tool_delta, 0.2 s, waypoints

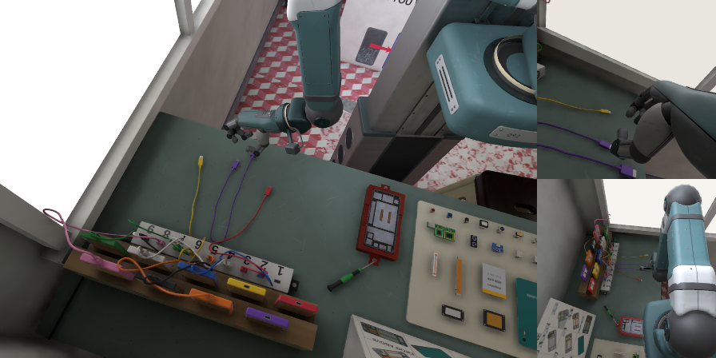R -15 708 439, -31 93 -18, -85 -19 49, 13, tips 17 28 106, 17 66 108, 6 44 74. Base. Camera 1599, 7 89 45, 100 -7 0

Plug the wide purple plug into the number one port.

R456484518508486496501t500499500i499500500m500500500 B500500500
